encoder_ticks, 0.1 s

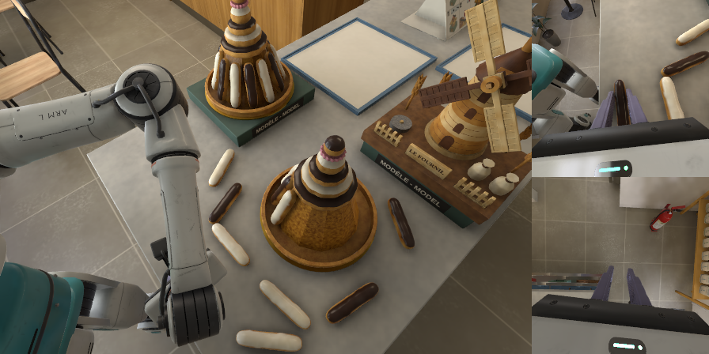R joints 140 43 -122 81 -72 101 88, 503 -364 314, 13 -22 -97, -87 -50 0, 32. L joints 94 17 -111 100 -71 100 -150, 314 153 20, -37 44 -82, 77 64 0, 28. Torso joints 374. Base. Camera 514 -5 608, -1 54 -84, 100 -5 -5
3644,2540,659,2966,1228,3198,3045,32,3122,2244,785,3191,1236,3188,347,28,374,0,0,2048

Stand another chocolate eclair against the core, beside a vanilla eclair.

3644,2540,659,2966,1228,3198,3045,32,3122,2244,786,3191,1236,3188,347,22,374,0,0,2048
